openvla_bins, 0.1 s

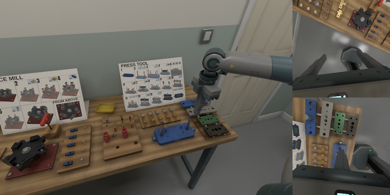R 244 67 648, -1 79 61, 26 59 -76, 0. L -502 192 228, 0 80 60, 68 -45 58, 128. Base. Camera 1417, 0 -79 -61

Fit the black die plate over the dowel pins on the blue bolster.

144 136 132 128 129 128 80 128 128 128 128 128 128 255 128 128 128
